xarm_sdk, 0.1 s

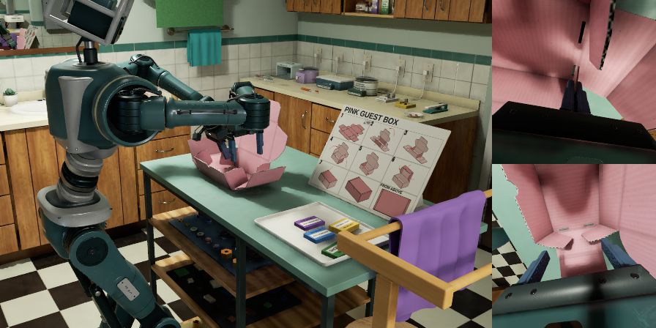R 485 -104 122, 5 -4 -100, 100 6 5, 99. L 539 113 51, 38 -4 -92, 7 100 -1, 2. Base. Camera -438 -1459 641, 53 78 -32, 83 -56 0
right.set_servo_cartesian([485.1, -104.0, 121.8, 177.2, 2.3, 93.1])
right.set_gripper_position(761)
left.set_servo_cartesian([539.1, 113.4, 51.0, -179.2, 22.4, 176.5])
left.set_gripper_position(18)
base.move(0.0, 0.0, 0.0)

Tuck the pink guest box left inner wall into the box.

right.set_servo_cartesian([485.2, -103.5, 113.8, 179.3, -0.1, 88.3])
left.set_servo_cartesian([532.0, 112.9, 45.6, -179.7, 30.4, 176.2])
left.set_gripper_position(6)
